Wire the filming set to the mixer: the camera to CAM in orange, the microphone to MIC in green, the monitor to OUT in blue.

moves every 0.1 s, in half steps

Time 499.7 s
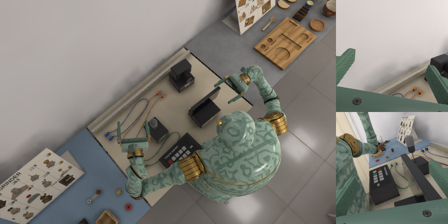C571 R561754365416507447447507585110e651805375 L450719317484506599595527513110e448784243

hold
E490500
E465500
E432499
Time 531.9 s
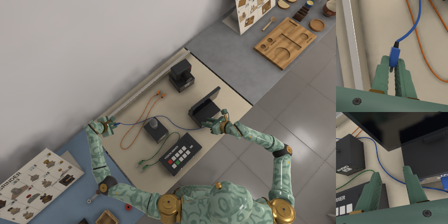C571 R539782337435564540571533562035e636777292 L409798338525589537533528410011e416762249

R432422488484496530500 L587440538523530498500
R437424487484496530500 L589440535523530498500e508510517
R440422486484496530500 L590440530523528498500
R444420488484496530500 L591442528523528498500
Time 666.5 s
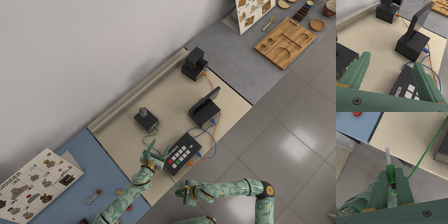C571 R501788240441581496515516598013e602764244 L482755299536542583592501460066e419726196

E479516
E451537
E426556
E418561
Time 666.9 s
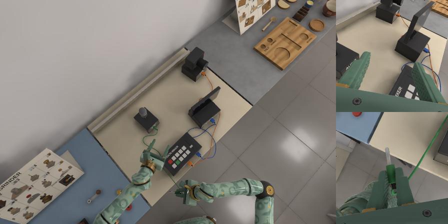C571 R500788241441581496515516598013e602764244 L482755300536542583592501460066e419726196

E433550
hold
hold
hold
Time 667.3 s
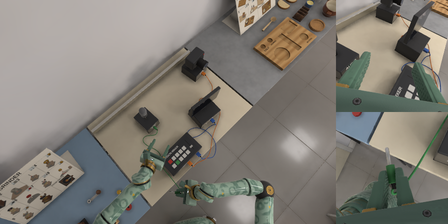C571 R500788241441581496515516598013e602764244 L482755300536542583592501460066e419726196

hold
hold
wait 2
R517520508494514501500 L497536485491494504460
R531542517489528504500 L496574471482488506460
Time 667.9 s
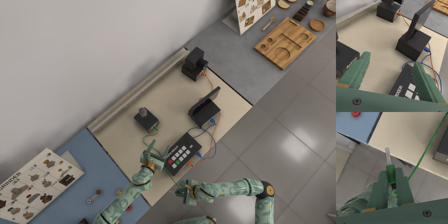C571 R501789241441581496517516597013e604766243 L481756299535543583592501460066e418726196

R536552520487532503500 L499588467480484506460
R536554520489534504500 L499588467482484506474
R534552522491534504500 L498586465483486504500
R532548523493534505500 L498584463485486505500
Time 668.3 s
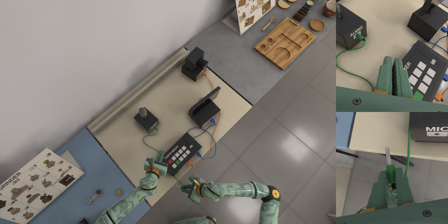C571 R509802247439579505542527587013e614774238 L481778291523557579596500472004e418731198

R526542530495534505500 L498582461487484505500
R520536537494534507500 L498576461487486503500
R510528547496534509500 L497546475491492502500
R503522552500532510500 L498514491
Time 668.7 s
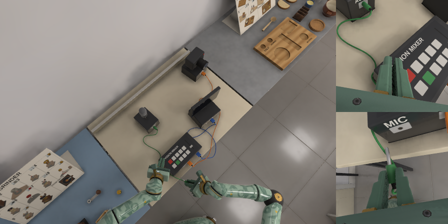C571 R514810255437576518561534572013e619781233 L480793284514564575598500481004e418736200

R499512533501520506500
R500504510
L500498498
hold
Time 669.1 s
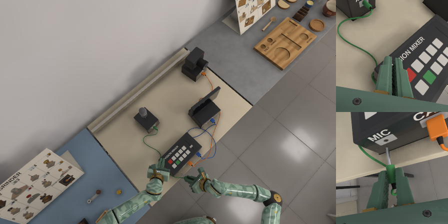C571 R514812260437574524566535566013e618783232 L480793284514565575598501481004e418736200

hold
hold
R493498505498504500500 L501514504
R485498511496506499500 L504530509
R487500512 L503538513
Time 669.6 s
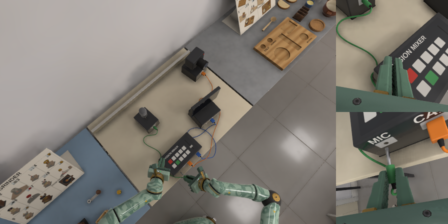C571 R512812261438575524568536564013e616783233 L481797285514565575598501481004e419738201

R492500507 L502536511
R495498503500500500500 L503528507
R495498505 L503520505
R495500505 L502512502
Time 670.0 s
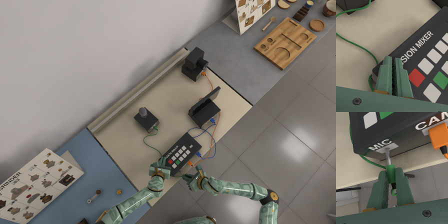C571 R511812263438575524568536564013e614783234 L481803287514565575598501481004e420743203

R495498505
hold
R498498502
hold
